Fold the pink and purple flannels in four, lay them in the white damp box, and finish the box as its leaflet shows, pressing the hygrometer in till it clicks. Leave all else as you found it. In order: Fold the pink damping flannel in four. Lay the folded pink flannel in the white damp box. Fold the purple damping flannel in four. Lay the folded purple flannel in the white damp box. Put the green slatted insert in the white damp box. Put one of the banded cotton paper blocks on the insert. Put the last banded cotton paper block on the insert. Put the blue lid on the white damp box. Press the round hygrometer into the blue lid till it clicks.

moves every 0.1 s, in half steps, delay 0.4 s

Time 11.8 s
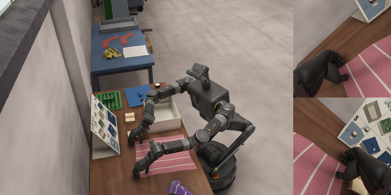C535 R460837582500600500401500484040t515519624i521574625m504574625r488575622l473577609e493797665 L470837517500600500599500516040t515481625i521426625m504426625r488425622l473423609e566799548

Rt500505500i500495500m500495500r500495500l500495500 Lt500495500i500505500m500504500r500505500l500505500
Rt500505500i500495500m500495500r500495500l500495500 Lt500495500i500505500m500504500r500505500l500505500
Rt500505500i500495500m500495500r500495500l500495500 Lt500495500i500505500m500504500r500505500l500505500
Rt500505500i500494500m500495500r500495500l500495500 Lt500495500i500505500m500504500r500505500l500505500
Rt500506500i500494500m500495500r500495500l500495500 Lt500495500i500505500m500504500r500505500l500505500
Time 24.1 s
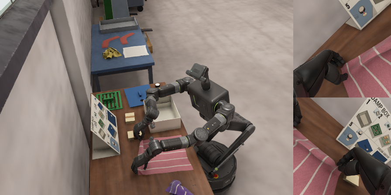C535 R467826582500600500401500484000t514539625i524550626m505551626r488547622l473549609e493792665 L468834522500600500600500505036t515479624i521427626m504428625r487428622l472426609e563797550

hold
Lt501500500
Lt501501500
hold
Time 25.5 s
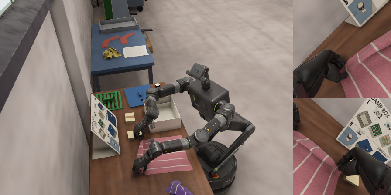C535 R467826582500600500401500484000t514539625i524550626m505551626r488547622l473549609e493792665 L468837522500600500600500505021t515473625i521437626m504436625r487437622l472433609e564800549

L503502503t501492499i500508499m500505500r500506500l500505500
Li500507499m500505500r500506500l500505500
Lt500494500i500506499m500505500r500506499l500505500
Lt500496500m500506500l500505500
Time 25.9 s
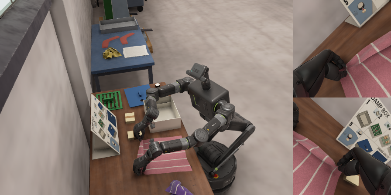C535 R467826582500600500401500484000t514539625i524550626m505551626r488547622l473549609e493792665 L468837522500600500600500505009t514468625i521445626m504442625r487445622l472440609e564799550

Lt500498499m500506499l500505500
Lt500495499i500503499m500502499l500505500
Lt501487496i499507497m500503498
Lt502479493i499511496m501504497
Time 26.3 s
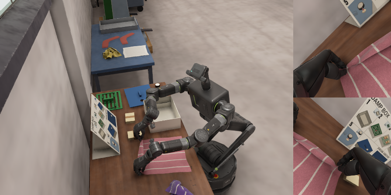C535 R467826582500600500401500484000t514539625i524550626m505551626r488547622l473549609e493792665 L468837522500600500600500505002t515465625i521449626m504447626r487452622l472446609e564799549

Lt503474490i499513494m501506496
Li499513495
hold
Lt502476491
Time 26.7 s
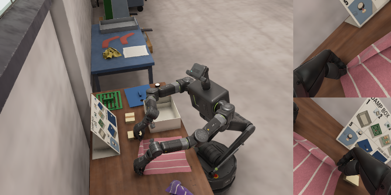C535 R467826582500600500401500484000t514539625i524550626m505551626r488547622l473549609e493792665 L468837522500600500600500505000t514465625i521450625m504448626r487453621l472451609e564799549

Li495512495m500507497
hold
L503500503
hold
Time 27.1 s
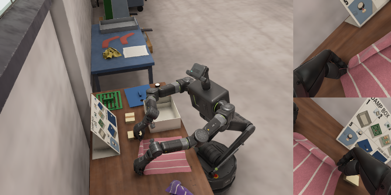C535 R467826582500600500401500484000t514539625i524550626m505551626r488547622l473549609e493792665 L468837521500600500600500505000t515463625i524450626m504448626r487453621l472451609e564800549

L506492502
L513482500500496500500
L518468500500494500500e518488481
L526456501500492500500e525484477
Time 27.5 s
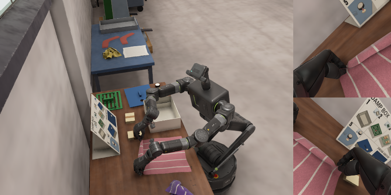C535 R467826582500600500401500484000t514539625i524550626m505551626r488547622l473549609e493792665 L468837522500600500600500505000t513462625i519449626m503448626r487453621l472451609e564800549

L526454501500492500500
L523462501500492500500
L516474503
hold
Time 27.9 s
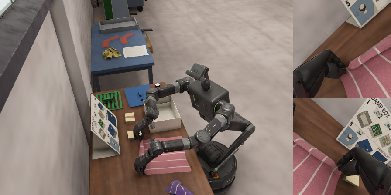C535 R467826582500600500401500484000t514539625i524550626m505551626r488547622l473549609e493792665 L470834521500600500600500507000t513462625i519449626m503448626r487453621l472451609e567799547

L503494503
hold
hold
R513482506500502500500 L512480502
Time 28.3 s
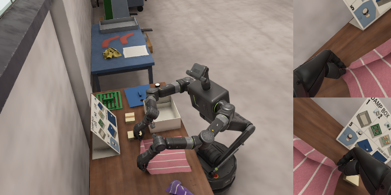C535 R467826582500600500401500484000t514539625i524550626m505551626r488547622l473549609e493792665 L474827521500600500599500512000t513462625i519449626m503448626r487453621l472451609e571797543

R525466508500504500500 L521462500
R538448511500506500500e505470497 L535444498500502500500
R549442513500508500500e508462494 L544438500500504500500
R561442515500508500500e510450495 L557438501
R572446514500506500500e513440498 L567444504500502500500
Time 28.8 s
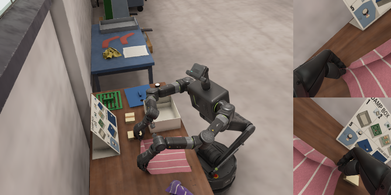C535 R468825583500600500401500485000t514539625i524550626m505551626r488547622l473549609e493791665 L475826521500600500599500512000t513462625i519449626m503448626r487453621l472451609e572796542

R582456511e517432499 L580458505
R590468511e524424497 L590466508
R595488512e526428501 L594488509
R595504512e528436495 L594506509
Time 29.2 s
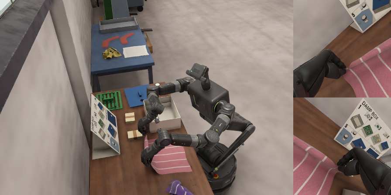C535 R477815584500600500401500489000t514539625i524550626m505551626r488547622l473549609e494784665 L483815520500600500599500510000t513462625i519449626m503448626r487453621l472451609e579793537

R590524511e527456489 L592526509
R583536510e521484478 L586536510
R568540510e511502481 L569540508
R550530508e514498480 L549532507
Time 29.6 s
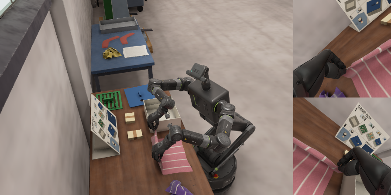C535 R495809586499600500400499491000t514539625i524550626m505551626r488547622l473549609e498769665 L500808521499600500600501510000t513462625i519449626m503448626r487453621l472451609e595794530

R529516506e512488492 L529518506
R515508504e512488492 L515510504
Re507490498
hold
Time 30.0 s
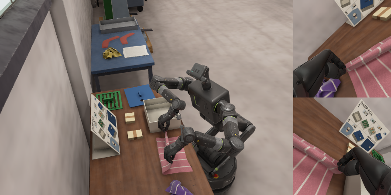C535 R512816588499600500400499491000t514539625i524550626m505551626r488547622l473549609e503764662 L518815523500600500600500510000t513462625i519449626m503448626r487453621l472451609e612799526

hold
L502498501
hold
hold
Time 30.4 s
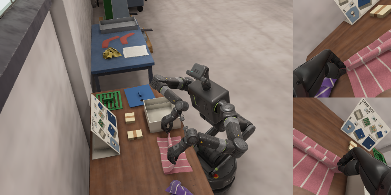C535 R516818588499600500400499491000t514539625i524550626m505551626r488547622l473549609e505761661 L521818523500600500600500510000t513462625i519449626m503448626r487453621l472451609e617800525

hold
R513512503 L514510502
R526526501500498500500 L530526502
R538542501 L544542500500498500500
R541546501500498500500e502534473 L550548500e536510501
R540548502e498548472 L544548503500498500500e560504503
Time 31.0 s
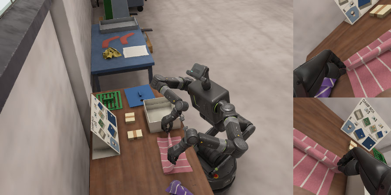C535 R516818588500600500400500491000t514539625i524550626m505551626r488547622l473549609e505761661 L522818523500600500600500510000t513462625i519449626m503448626r487453621l472451609e618800525

R533546504 L537546505
R525538505 L527536505
R519526505 L520528504
R512514505 L510514503
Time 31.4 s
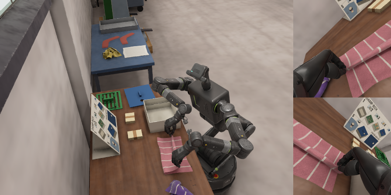C535 R522826588499600500401499490000t514539625i524550626m505551626r488547622l473549609e505765657 L529826523500600500599500511000t513462625i519449626m503448626r487453621l472451609e626803525

hold
hold
hold
hold
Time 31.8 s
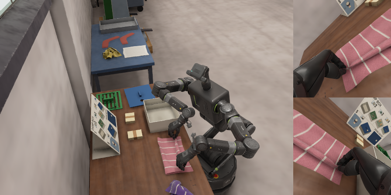C535 R527834588500600500401500489000t514539625i524550626m505551626r488547622l473549609e506771653 L535834523500600500599500511000t513462625i519449626m503448626r487453621l472451609e635803526

hold
L500498500
hold
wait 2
R503498503t503519492i497490496m500496497r500502500l499503500 L504496501t504480492i501510496m501504497r500497501l500497500
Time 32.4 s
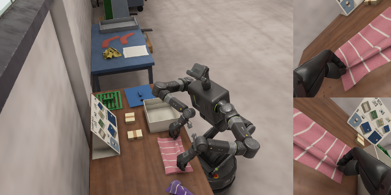C535 R528835589500600500401500489000t514539625i524550626m505551626r488547622l473549609e506772653 L535835524500600500599500511000t513462625i519449626m503448626r487453621l472451609e635803526

R506498502t502503498i498503500m499508500r499513501l497511501 L506496502t503496497i502496500m501493499r500489501l498488502
R512498505t501485500i498520501m499516500r499523501l498523501 L510498503t502514500i502481501m500481500r498475501l498476501
R515498504t501478500i499526501m500519500r499525500l500524500 L515498504t501520500i500475500m500478500r499474500l500476500
R519496505t500477500i498523499m500518500r501516499 L519496505t500521500i500476499m500483500r501482499
R522496505t500488500i499511499r501509499l501510499 L522496505t500511500i500488499r502492499l501491499
R525498505498498499500t500496500i499503499l501505499 L525498505t500503500l501496499
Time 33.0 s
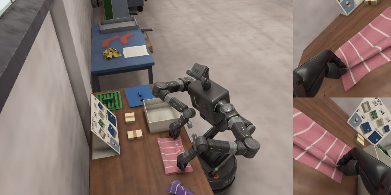C535 R529835589500600500401500489000t514539624i523552626m504556625r487554623l471555610e506772652 L536835523500600500599500511002t514463624i521449626m504444625r487446622l471444610e636803526

R529498503 L529496506r500499500
R533490504i500499500 L533488507
R535478506500498500500 L536478507
R529460506500494500500 L529460506498506499500
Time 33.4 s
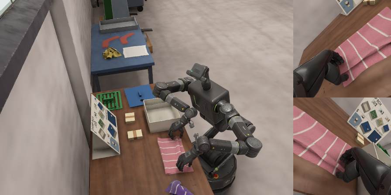C535 R533834589500600500401500489044t515517624i521577626m504576626r487576622l472577610e507772651 L540835524500600500599500511044t515483624i521423626m504424625r488424621l471423610e641802527

R517444504500488500500e512454510 L517442504498512499500
R503432503500478500500e510434529 L502430504500522500500
R495428503500472500500e499442538 L495428503500528500500
R495444503500472500500e491470532 L495444503500530500500
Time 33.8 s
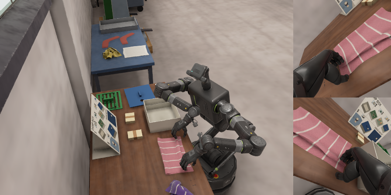C535 R538833590500600500401500488045t515517625i521576626m504577626r487577622l472579609e509771649 L546833525500600500599500511044t515483625i521423626m504424625r487423621l472421609e646800528

R494456500498476499500e494472529 L494454500500524500500
R499472502500486500500e505470519 L499472502500514500500
R500482503500494500500e511472512 L500482503
R500492503e506490502
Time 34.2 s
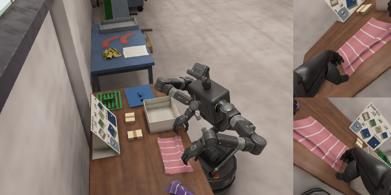C535 R540819590500600500404500473044t515517625i521576626m504577626r487577622l472579609e510759655 L547819525500600500600500495044t515483625i521423626m504424625r487423621l472421609e642799527

Re500496503 L499494502
R500498503
L500498503
hold
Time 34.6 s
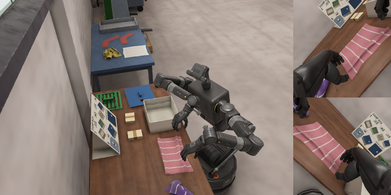C535 R539815590500600500407500464044t515517625i521576626m504577626r487577622l472579609e511755658 L547815525500600500599500486044t515483625i521423626m504424625r487423621l472421609e640798527

hold
hold
R493512502499506502500t500504500i500496500m500497500r500497500l500496500 L493512502500492500500t500496500i500504500m500503500r500503500l500503500
R484528500499514502500i500498500m500499500r500496500 L486526501499482502500t500496499i500503499m500501500r500504500l500504500
R477542496500520503500t501511498i500494499m500497499 L477542502500474503500t501489498i500506498m500503499
